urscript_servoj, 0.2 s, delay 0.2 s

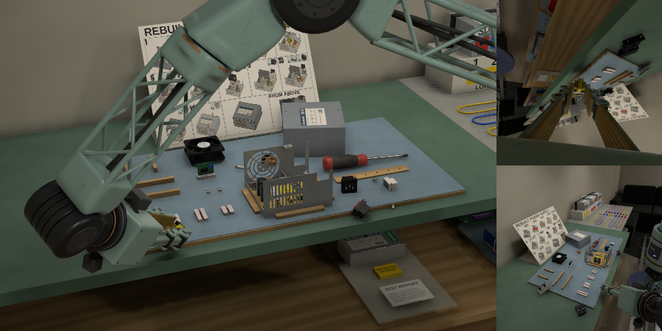R joints -42 60 77 -43 87 -6, 758 349 69, 10 -83 -55, 91 -15 39, 29. Torso joints 67. Base. Camera 7 1297 816, 47 -76 -46, -86 -51 -3
servoj([-0.7361, 1.0403, 1.3430, -0.7516, 1.5102, -0.1061])
rq_move(213)
set_torso([0.067])
set_base([0.000, 0.000, 0.0000])

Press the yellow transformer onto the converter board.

servoj([-0.6487, 0.8326, 1.5642, -0.6419, 1.2438, -0.1097])
rq_move(224)
set_base([0.000, 0.000, 0.0001])
